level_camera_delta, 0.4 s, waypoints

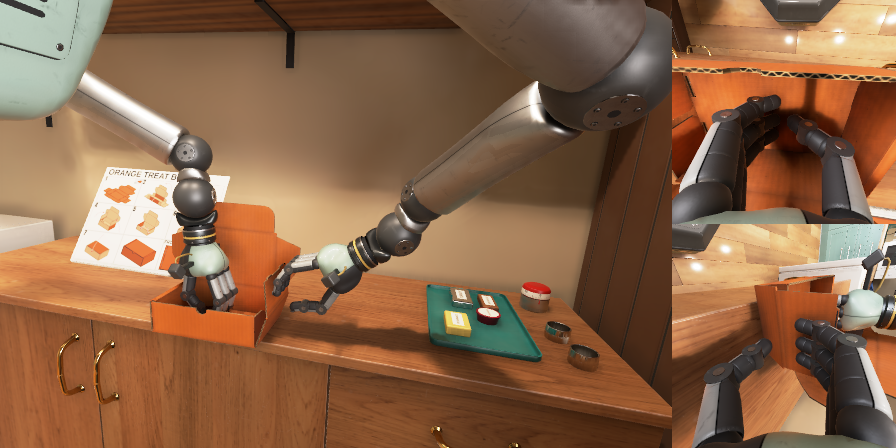R -70 270 612, -79 59 15, -58 -81 10, 27, tips 0 -23 145, 23 21 147, 0 21 147, -23 21 147. L -236 332 643, 11 99 -2, -97 11 23, 7, tips 0 13 144, 23 -13 147, 0 -12 147, -23 -12 147. Base. Camera 354, 1 21 98, 100 -6 0

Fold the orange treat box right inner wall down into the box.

R467522507501500507499t500500500i500500500m500500500r500500500 L501514499499500499511t500511505i500500500m500500500r500500500 B500500500
